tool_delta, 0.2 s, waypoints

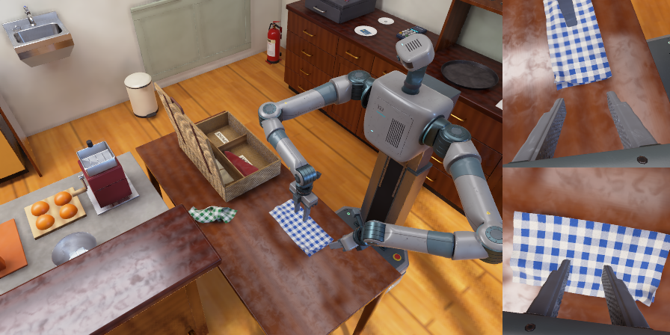R 205 1320 1000, 2 100 2, 57 1 -82, 47. L 331 1255 812, -25 87 43, 87 0 50, 61. Base. Camera 1403, -1 71 70, 100 1 0

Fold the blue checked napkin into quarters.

R497504535500497500497 L500500500 B500500500
